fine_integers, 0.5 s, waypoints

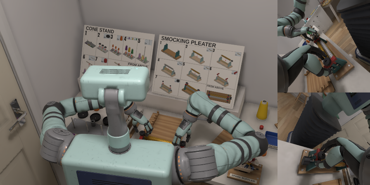R 375 -149 911, 0 0 -100, -76 66 0, 38, tips 13 14 104, 20 65 105, 6 65 105. L 416 40 912, 0 0 -100, 19 98 0, 39, tips 12 -13 104, 20 -65 105, 6 -65 105. Base. Camera -598 -271 1998, 75 23 -63, 22 -97 -9
37452,-14936,91093,-13025,28554,-37,3849,1261,1356,10424,2010,6462,10526,565,6469,10509,41642,4009,91157,3047,31243,-1,3920,1234,-1322,10408,2049,-6475,10527,591,-6530,10504,0,0,0

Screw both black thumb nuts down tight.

37339,-14858,91157,-13018,28547,-44,3007,1262,1767,10425,2010,5962,10526,565,5969,10509,41210,3894,91216,3045,31233,1,2994,1234,-1822,10408,1949,-5975,10527,491,-6030,10504,-5,-2,0
